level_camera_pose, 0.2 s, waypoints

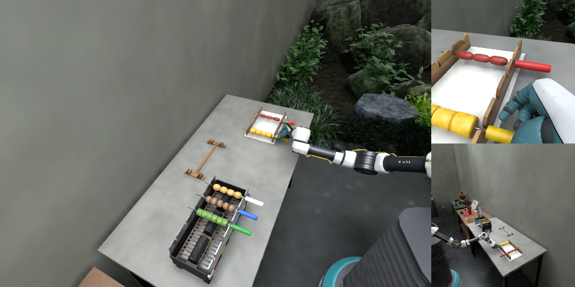R 309 983 1057, -55 79 27, 45 0 89, 19, tips 15 23 125, 16 71 126, 6 44 74, -10 40 67, -21 39 60. Base. Camera 1030, -4 69 72, 100 6 0
R577746514445579527545500589019t500500500i500500500m500500500r500500500l500500500 B500500500

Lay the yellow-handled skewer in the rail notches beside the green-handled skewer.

R577747514
